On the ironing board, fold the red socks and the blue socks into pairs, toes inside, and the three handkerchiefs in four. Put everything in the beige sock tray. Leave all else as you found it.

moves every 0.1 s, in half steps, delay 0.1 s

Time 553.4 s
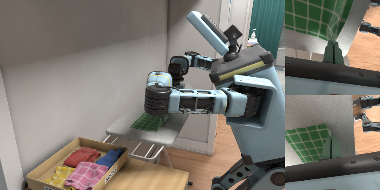C519 R547633573499600500592501461002e583577642 L525635524500600500592500462002e514578448

Le500494500
hold
L500498500
R500500500
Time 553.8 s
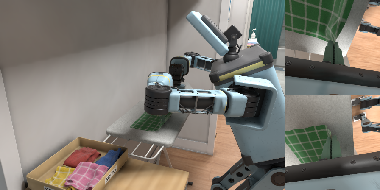C519 R548634573499600500592501461002e583577642 L526636524500600500592500461002e514578448

hold
R496500501499500498500 L496500501499500498500
R491498505 L493498504
R489498506499500496500 L491498505499500498500
R489498506 L489498506499500498500
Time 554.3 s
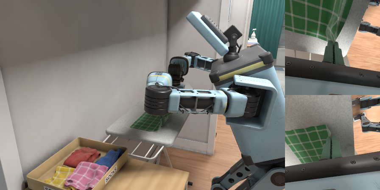C519 R547634574500600500592500461002e583577642 L525636524501600500592499461002e514578448

R487500506499500496500 L487498506499500496500
R487500506499500496500 L487496506497500497500
R483498507499500496500 L485496507497500497500
R482498508497500497500 L484498509499500496500
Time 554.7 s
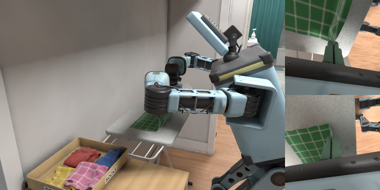C519 R544634575503600499592497461002e583578642 L523635525503600498592496461002e514578450

R480500510496500495500 L480500510499500496500
R476500512498500494500 L478498509498500494500
R475500512498500492500 L476498512498500494500
R473500513498500492500 L475500512498500494500
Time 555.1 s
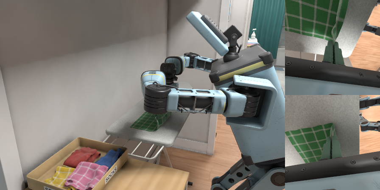C519 R539633577506600497592493461002e582578641 L519635528507600497592492461002e513579452

R471500515498502492500e491498492 L473502513496502493500
R468502517495502491500e488498489 L471502514495502491500
R466506517495500491500 L471504515495500491500
R468510517497500490500 L469508516497500490500
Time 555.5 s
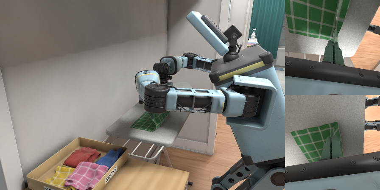C519 R533633581513599494591486460002e580579639 L513635530513599494591486461002e513580457

R467510515496500489500 L469508516496500489500
R465510515494500489500 L469510514494500489500
R468512517494500489500 L471512514495502491500
R469516516494502489500 L473514515494502489500
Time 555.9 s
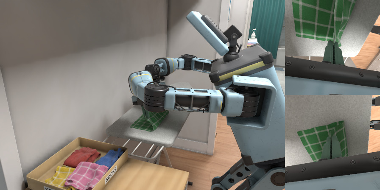C519 R525636584521597491589477461002e576581636 L506637534521597491589477461002e513582464

R473518513494502489500 L473516513494500489500
R475520512494500489500 L475518512495500491500
R475520512496500489500 L476518512497500490500
R476520512497500490500 L480518510497500490500
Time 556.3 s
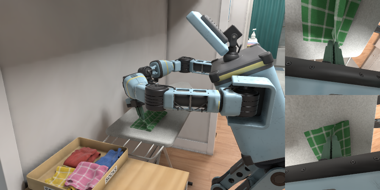C519 R519639587529595487587468462002e571584631 L500640537529595487587468462002e515585473

R480518509498500492500 L482518508495500491500
R482516508496500493500 L483518507496502493500
R485516507496500493500 L486516509496502495500
R487516506498500494500 L487514506496500495500
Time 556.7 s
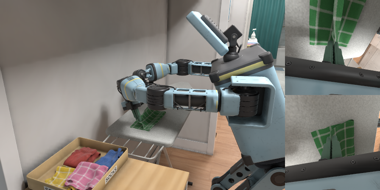C519 R514643590536592484584461462002e567587625 L496644539536592484584461462002e517588483

R489514506499500496500 L489514506499500496500
R491512505499500496500 L491512505499500496500
R491512505499500496500 L493510504497500497500
R493512504499500496500 L493510504497500497500
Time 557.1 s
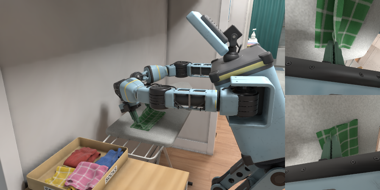C519 R511646591539590482582457463002e564590621 L493647540539590483582457463002e520590490

R495510504499500496500 L492510502
R494508502499500496500 L494508502499500498500
R496504501
hold
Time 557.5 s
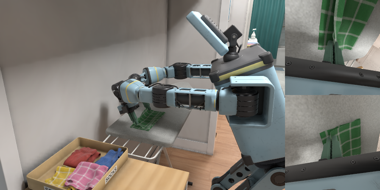C519 R510648592541589482581455464002e562591618 L492649541541589481582455464002e524592497

hold
hold
R496500501502502508510 L496502501502500506510
R494500502506502513513 L494502502506500511513
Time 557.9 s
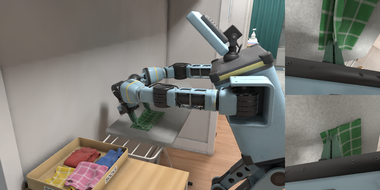C519 R510649592542589482581454464002e562591617 L492649541541589481581455464002e524592498

R495500504507502515500 L494500502507500515500
R494500502507500515507 L494500502507500515507e480486458
R493500504507500515500 L493502504507500515500
R492502502507500517500 L493502504509500514500
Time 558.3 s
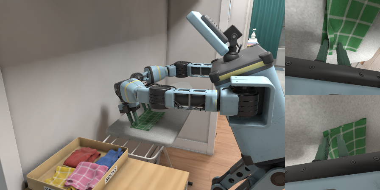C519 R509649592532594486585465461022e565590622 L491650541532594485585465462022e520590489

R492502502508500518500 L493502504509500516500
R492502502509500520500 L491502505510500520500
R493502504509502522500 L489502506511500522500
R493502504510502524500 L487502504509500522500
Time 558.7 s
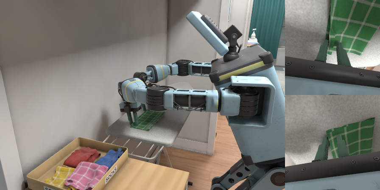C519 R507649593517598492589482459022e568588627 L489650542517598493589481459022e517588481

R491502505509500522500 L487502506509500522500
R491504505510500520500 L489504506509500522500
R494502502507500515500 L490502503507500517500e495488478
R496500501505500509500e506490506 L492500502505500509500
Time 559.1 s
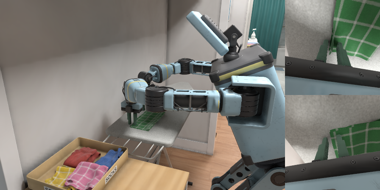C519 R505650594501600500591499458022e572586632 L486651544500600499591499459022e515587474

R496500501504500507500 L493498504504500505500
R496500501502500506500 L493500504501500504500
R497502503501500504500 L492502502502500506500
R497498503501500504500 L492498502
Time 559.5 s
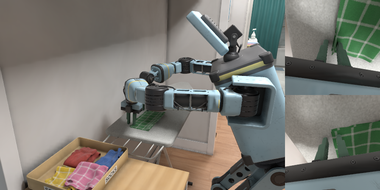C519 R504650594495600502591505458022e573585633 L484651544496600502591504459022e515585472

R496488501501500504500 L496486501501500502500
R496476501 L499476503
R499470503 L498470501
R499470503 L496470501
